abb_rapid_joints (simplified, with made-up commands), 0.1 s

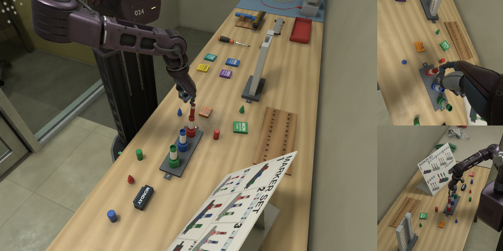R joints 99 43 -115 112 84 -59 18, 427 -122 194, -26 -34 -90, 56 71 -43, 0, tips 28 66 80, 25 92 101, 5 34 54, -8 31 50, -18 31 46. Torso joints 731. Base. Camera 872 -503 695, -49 48 -73, 68 73 2
MoveAbsJ [98.5,43.0,-114.9,112.3,84.5,-59.3,18.0], v10, fine, tool0;
g_MoveTo 0.0;
Set_thumb [27.8,65.7,79.6];
Set_index [25.1,92.4,101.3];
Set_middle [4.5,33.6,54.0];
Set_ring [-8.3,31.4,49.7];
Set_little [-18.3,31.4,45.8];
Set_torso [730.7];
Set_base [0.0,0.0,0.0];

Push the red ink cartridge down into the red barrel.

MoveAbsJ [98.3,44.7,-115.3,113.8,83.2,-58.6,18.2], v80, fine, tool0;
Set_thumb [27.6,65.9,79.8];
Set_index [28.1,111.4,91.3];
Set_middle [4.5,33.4,54.7];
Set_ring [-8.3,31.1,49.7];
Set_little [-18.7,30.9,46.4];
Set_base [0.1,0.0,0.0];
